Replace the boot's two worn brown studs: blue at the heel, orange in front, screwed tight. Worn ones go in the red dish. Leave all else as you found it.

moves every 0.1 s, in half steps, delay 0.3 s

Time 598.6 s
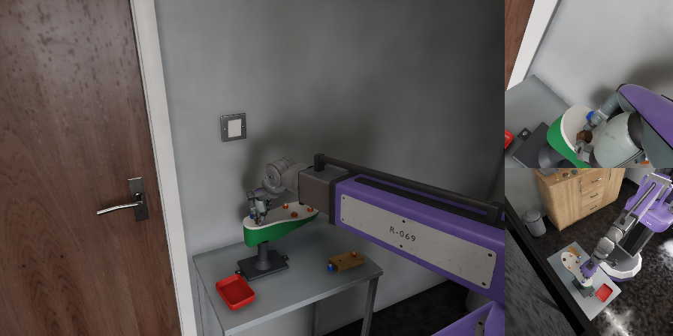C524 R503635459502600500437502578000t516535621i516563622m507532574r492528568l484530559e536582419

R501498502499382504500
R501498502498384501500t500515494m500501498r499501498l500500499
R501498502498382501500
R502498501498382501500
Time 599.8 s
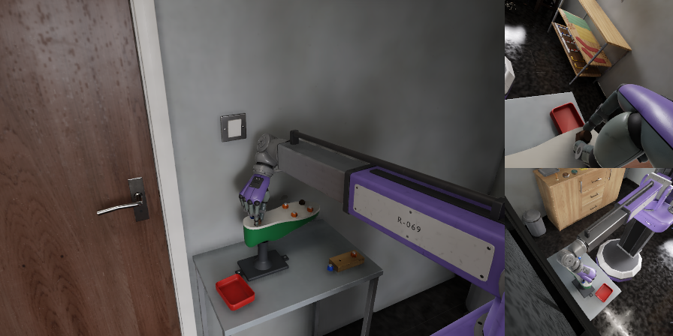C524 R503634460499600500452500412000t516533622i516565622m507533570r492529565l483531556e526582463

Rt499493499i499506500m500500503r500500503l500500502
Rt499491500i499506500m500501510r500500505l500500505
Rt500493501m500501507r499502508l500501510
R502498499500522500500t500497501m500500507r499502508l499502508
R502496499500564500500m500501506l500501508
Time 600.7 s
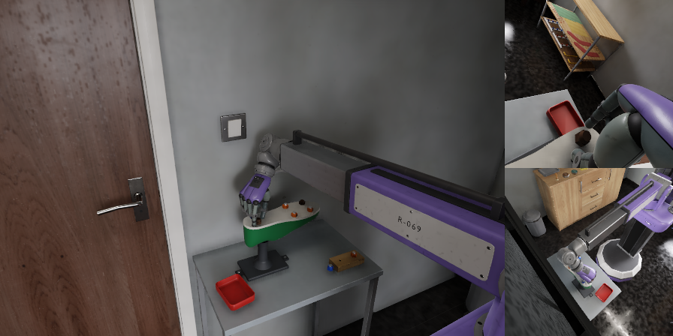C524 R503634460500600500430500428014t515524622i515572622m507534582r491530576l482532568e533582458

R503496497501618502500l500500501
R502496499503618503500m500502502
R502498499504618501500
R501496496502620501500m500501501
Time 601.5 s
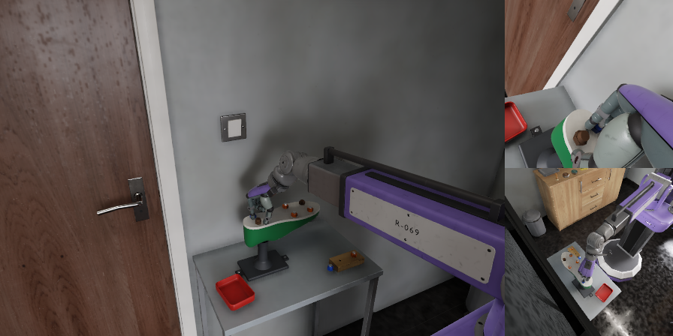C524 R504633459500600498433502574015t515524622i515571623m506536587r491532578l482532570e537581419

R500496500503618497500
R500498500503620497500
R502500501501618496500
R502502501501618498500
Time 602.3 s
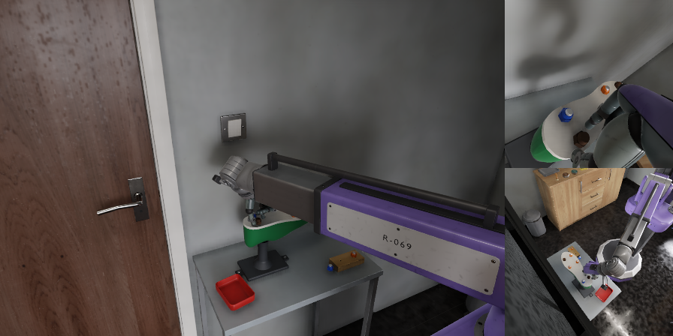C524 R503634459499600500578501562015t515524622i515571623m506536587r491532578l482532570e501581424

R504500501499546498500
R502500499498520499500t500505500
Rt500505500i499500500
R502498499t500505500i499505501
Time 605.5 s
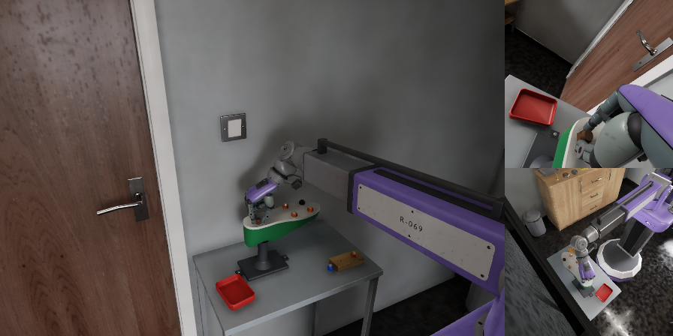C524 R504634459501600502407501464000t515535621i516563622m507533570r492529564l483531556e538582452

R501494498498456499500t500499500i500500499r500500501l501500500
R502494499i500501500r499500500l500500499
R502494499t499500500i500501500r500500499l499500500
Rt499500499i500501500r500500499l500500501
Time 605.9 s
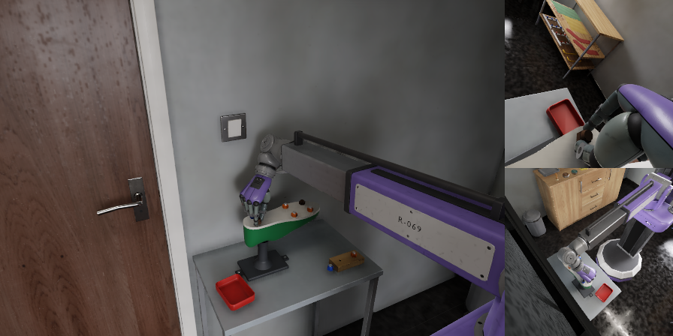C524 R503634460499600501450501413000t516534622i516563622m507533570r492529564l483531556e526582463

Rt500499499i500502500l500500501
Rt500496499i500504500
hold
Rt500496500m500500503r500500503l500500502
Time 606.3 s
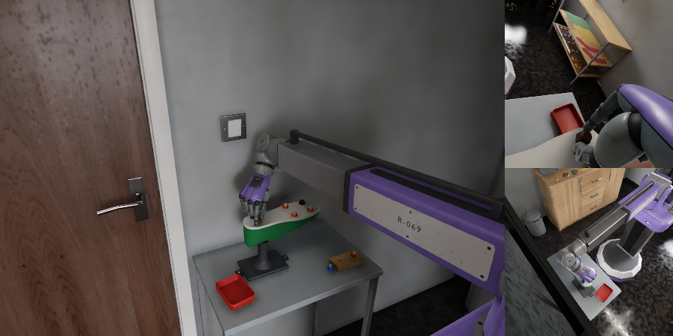C524 R503634460500600501452500412002t515532622i516565622m507533570r492529564l483531556e526582463

R502498499500530500500t500495501i500502501m500500507l500500508
R502496499500570500500i499502501m500502511r499501509l500501510
R504494499500600500500m500502507l500500505
R503492497499608502500l500500505
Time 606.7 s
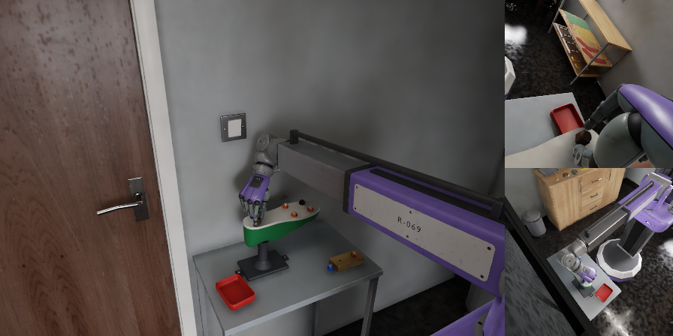C524 R503634460500600501451500413008t515528621i516569622m507533571r492529566l482531557e527582463

R502494499501612502500t500499500m499501503r500501503l500500505
R502494499502610501500r500501503l500501505
R502496499502612501500m500501503r500501503l500501502
R503496497502610501500m500501503l500501502
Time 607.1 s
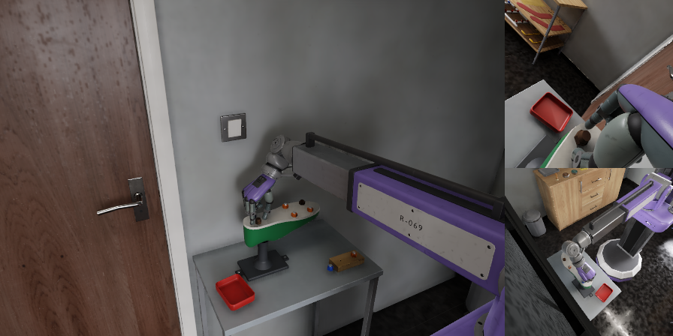C524 R503633459501600500408501462013t515525622i515571623m507534580r491530574l482531566e539581449

R503496497504610501500m500501503
R501496498504610501500m500501503
R501498498504610501500
R501498498504610501500
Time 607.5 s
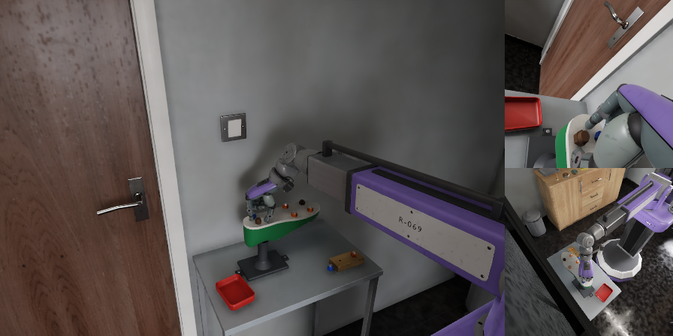C524 R504633459502600499407502536014t515524622i515571623m506535584r491531578l482532569e542581429

R500498500504612501500m500500501
R498500499502612499500
R500500500502610499500
R500500500502608499500i500497500
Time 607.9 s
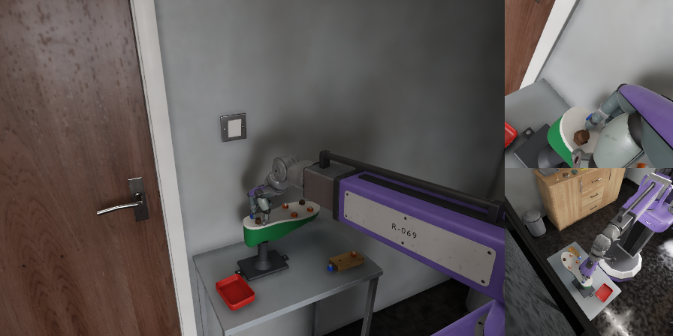C524 R504633459500600499458501591014t515524622i515571623m506536586r491531578l482532570e532581415

R502500501502592499500t500504500i501493499
R500502500501566496500t500505500i501492499
R502502501501536498500i501495499
R502500501501514498500t500504500i500500501
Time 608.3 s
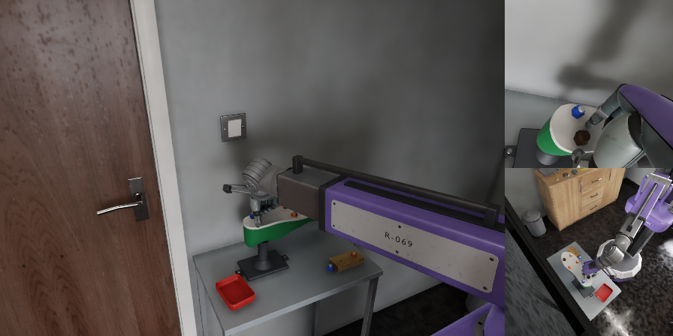C524 R503634459499600499531501595013t515524622i515569623m506536587r491531578l482532570e514582414

Rt500504500i499506501
Rt500504500
Rt500504500
Rt500501500i500497500
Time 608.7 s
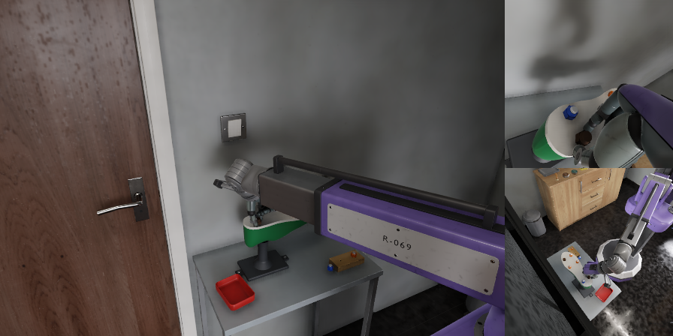C524 R503634459500600500552500586005t515530622i516564622m506536587r491531578l482532570e510582416

Rt500506498i501491499m500499498r500500498l501500499
Rt501512495i502485497m500498496r500499496l502500497
Rt502516494i503484496m500498496r500499496l502499496
R502498501500498500500m500498496r500499496l502499496
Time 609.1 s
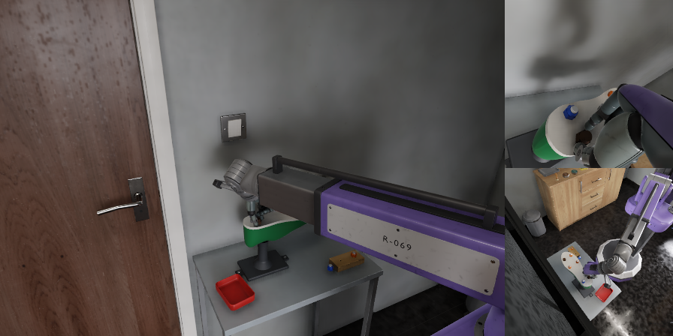C524 R503634459501600500552500586005t515532622i515567623m506536587r491531578l482532570e510582416

Rt502517494i502486496m500498496r500499496l502499496
Rm500498496r500499496l501499496
Rm500499496r500499496l501499496
Rm500499496r500499496l501500497
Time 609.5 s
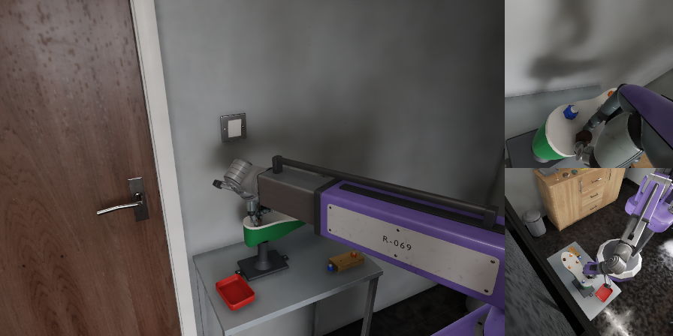C524 R503634459501600500551500586000t515533622i517562622m506534582r492530574l483531565e510582416

Rm500499496r500499496l501500498
Rm500499496r500499496l500500498
hold
Rm500500497r500500496l500501499
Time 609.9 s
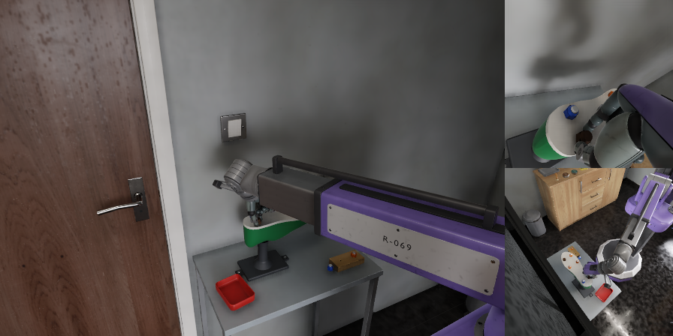C524 R503634459501600500551500586000t515534622i516562622m507532576r492528569l484530560e510582416

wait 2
R504496501500492500500m500501498r500500497l500501499
R504496501500476500500
R502496499499450502500
R502498499499420502500
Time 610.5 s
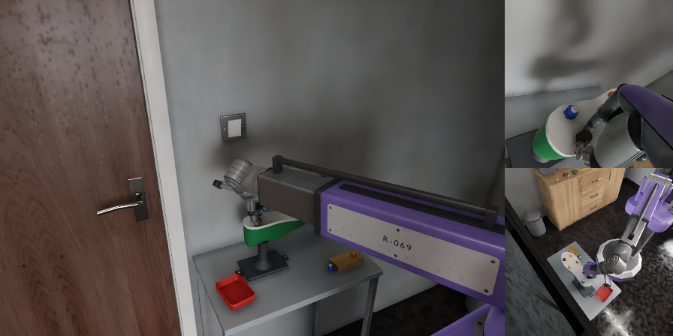C524 R503634459501600500549500587000t515534622i516562622m507532572r492528565l483531557e510582416

R502496499499400502500
R502496499502392501500
R502496501501390502500
R504496501501392502500
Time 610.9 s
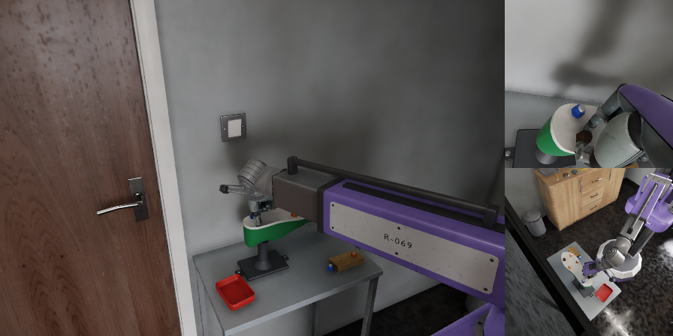C524 R503634459501600499503501600000t515534622i516562622m507533571r492528564l483531556e522582413

R504496501499392502500
R502496501499390502500
R502496501499390504500
R502496501499390504500
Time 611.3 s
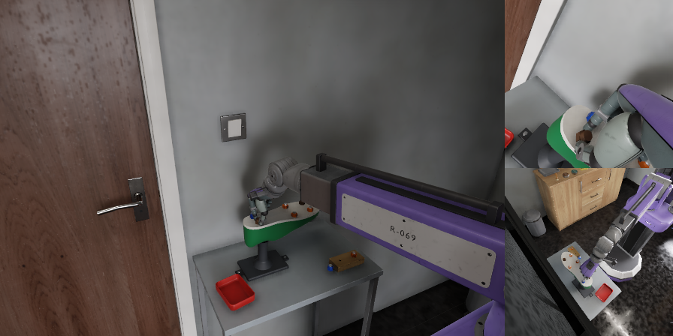C524 R503634459502600500434501575000t516535622i516562622m507533571r492528564l483531556e537582420

R502496501498390501500
R502498499498390501500
R501498498498388501500
R502498499498390501500
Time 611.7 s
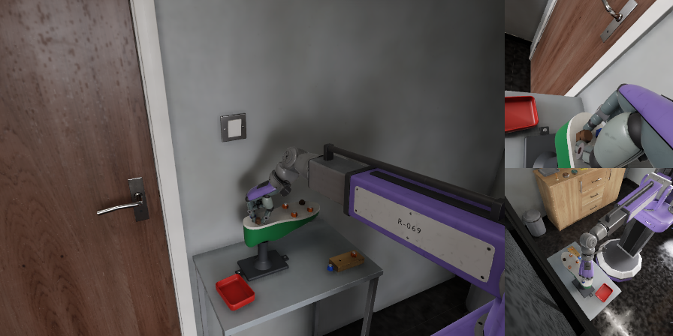C524 R503634460501600501400501509000t515535622i516562622m507533571r492528564l483531556e542582438

R502498501496392499500
R502498501496390499500
R501496498496412499500
R501492498498452499500
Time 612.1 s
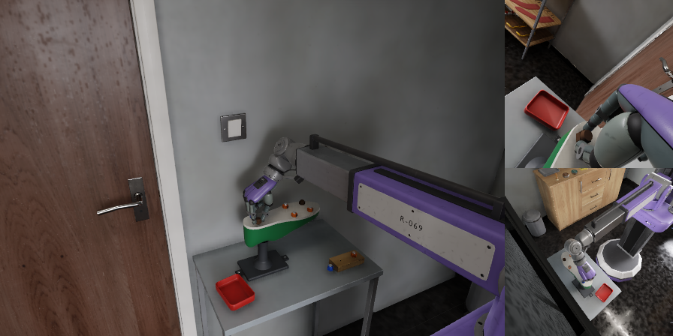C524 R503634460500600502422501438000t515535622i516562622m507533571r492528564l483531556e534582456

hold
hold
hold
R502496499
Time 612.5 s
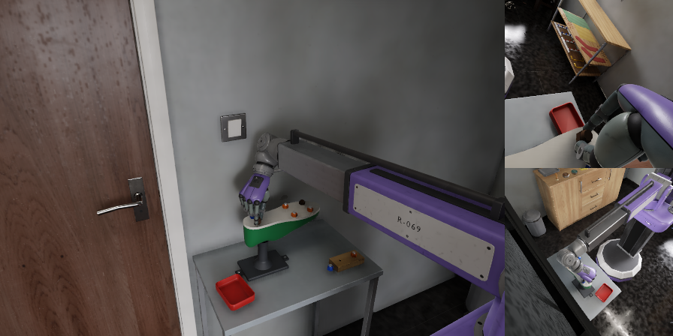C524 R503633460499600501452500412000t515535622i516563622m507533571r492528564l483531556e526581463

hold
hold
R503496497
hold
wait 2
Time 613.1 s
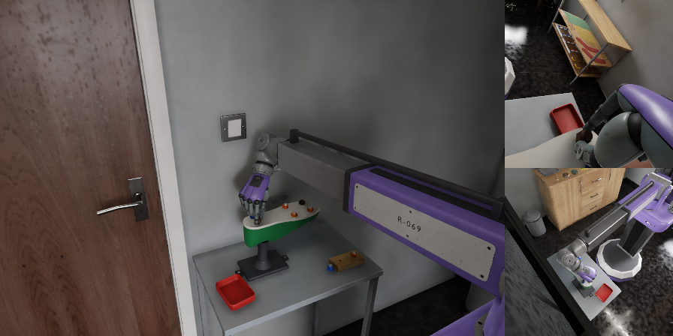C524 R503633460500600501452500412000t515535622i516563622m507533571r492528564l483531556e526581463

R502472494
R498450485503502505500
R492454461510506515500
R486476436517510523500
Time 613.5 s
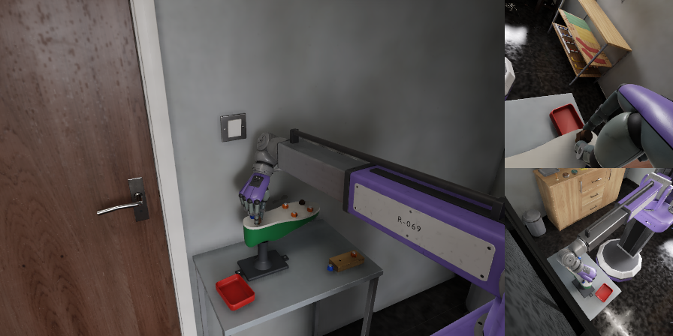C524 R503632459500600500452500412000t515535622i516563622m507533571r492528564l483531556e526580463

R483492423519514528500
R479502424519514530500
R476522434521512530500
R471542445521512528500
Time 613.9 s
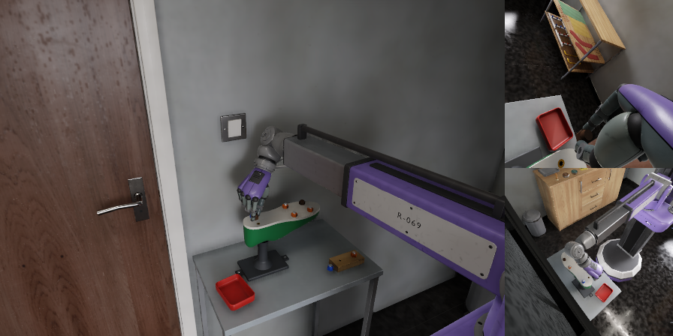C524 R500626449487599511446502416000t515535621i516563622m507533571r492528564l483531556e531574447

R467568462519512528500
R462586478516512525500
R463596492515510523500
R465598499513508520500
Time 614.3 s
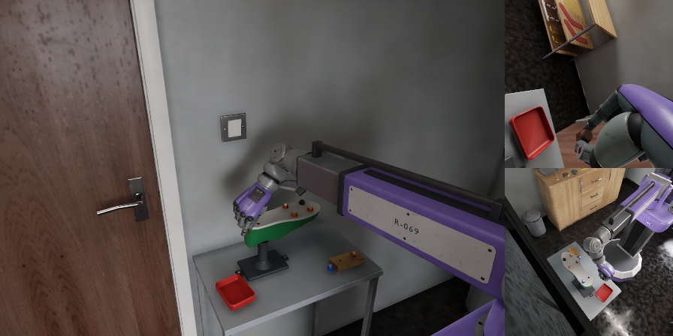C524 R493633438470592526439503421000t515535621i516563622m507533571r492528564l483531556e535583428

R466598503514508518500t503515494i503484496m500500499r500501499
R467594506512508518500
R474576504510506515500
R482554504508504510500
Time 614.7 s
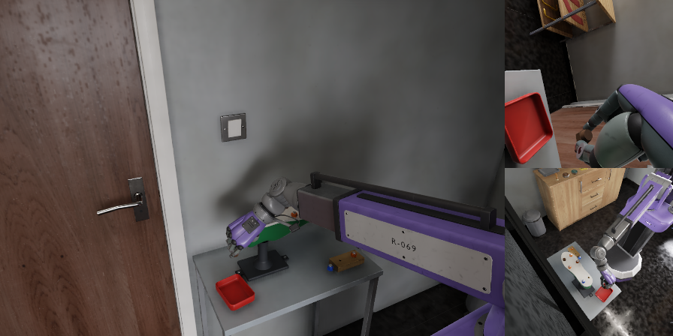C524 R485653438460584537433501426000t515535621i516563622m507533571r492528564l483531556e534602422

R491528502
hold
R502500499
hold
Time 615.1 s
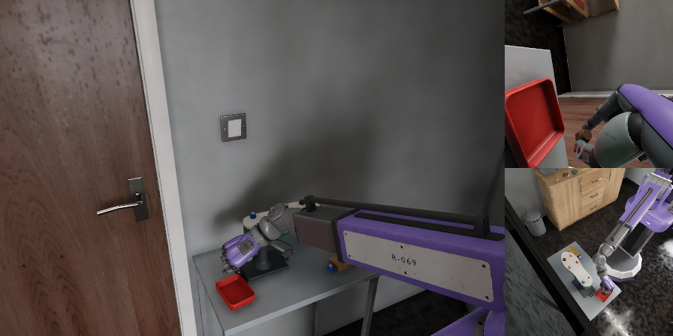C524 R480664439456579543431500428000t516535622i517562622m507533570r492529564l483531556e533614421

hold
hold
hold
R501500502
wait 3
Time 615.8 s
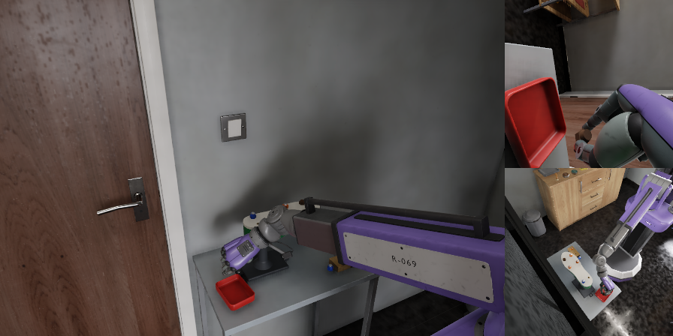C524 R480665439456579543431501428000t516535622i517562622m507533570r492529564l483531556e533614421

R501518498
R501538498
R502552501
R502554501
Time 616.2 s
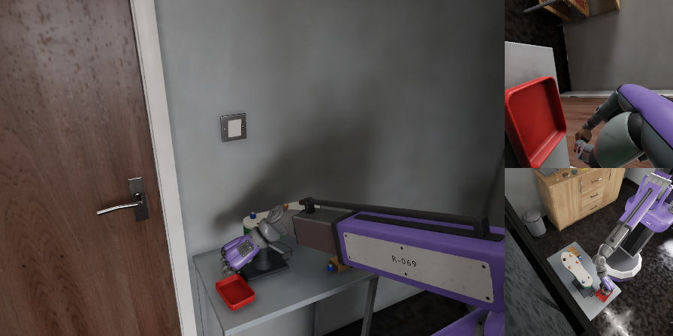C524 R480665439456579543431501428000t516535622i517562622m507533570r492529564l483531556e533615421

R502550499
R502538499t501511496i501488497
R502522499t500504499i500496499
R502506501500498500500t500499500i500501500r500500499
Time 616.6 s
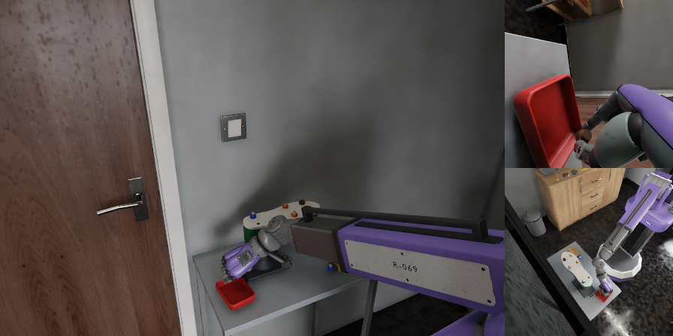C524 R480676439456579543431500428000t516535622i517562622m507533570r492529564l483531556e532625421

Rr500500499
R502498501500500500500t500499500r499500500
Ri500501500r499500500
R502498499t500497500i500503501m500500501r500500501l500500501
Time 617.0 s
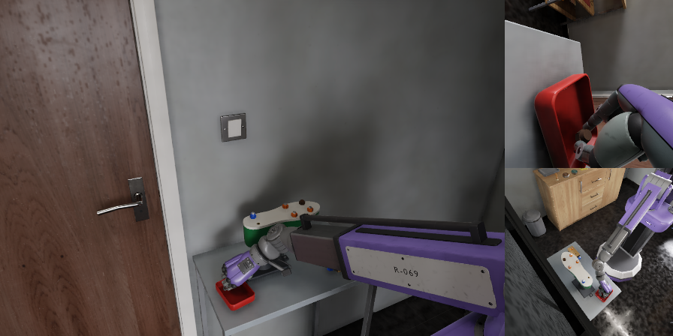C524 R480680439455579542431500427000t516533622i517564623m507533570r492529564l483531556e532627422

Rt500493500i499507501m500500503r500500503l500499504
Rt500493500m500501510r500499506l500499507
Ri499503500m500501506r499501509l500500505
Rt499498500m500503510l500501508
